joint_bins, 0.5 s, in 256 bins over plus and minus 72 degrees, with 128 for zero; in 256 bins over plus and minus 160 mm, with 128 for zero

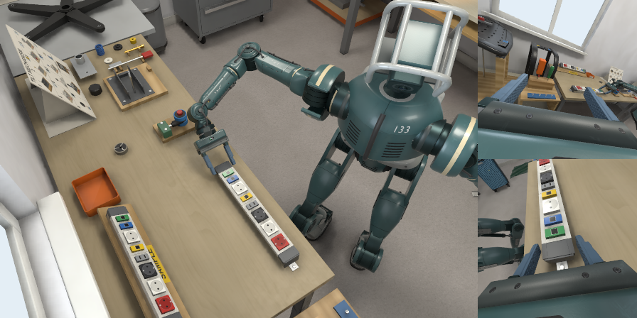R joints 104 105 -117 101 -44 66 -86, 346 -417 802, 32 71 -63, 91 -41 -1, 69. L joints -7 48 61 109 -58 83 -30, 352 438 1037, 71 -70 -7, -69 -71 15, 110. Torso joints 248. Base. Camera 992 107 1893, -51 -36 -78, -56 83 -2

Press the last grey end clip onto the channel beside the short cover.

128 130 134 130 127 133 133 213 128 128 128 128 128 128 128 255 128 128 128 128
